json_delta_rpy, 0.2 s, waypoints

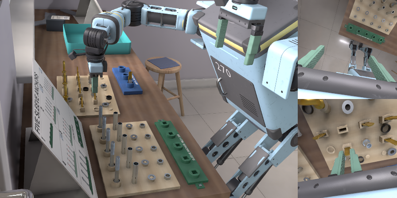R 563 -250 78, 0 -1 -100, -18 -98 1, 14. L 368 278 419, 0 0 -100, 0 -100 0, 110. Base. Camera 907 907 689, -40 -79 -47, -91 41 9

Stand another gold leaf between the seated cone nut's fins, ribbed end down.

{"right": {"position": {"x": -0.3, "y": -0.4, "z": 11.6}, "rotation": {"roll": 0.1, "pitch": 0.0, "yaw": 0.0}, "grip": 0.00}, "base": {"forward": -0.1, "left": 0.0, "turn_left": 0.0}}
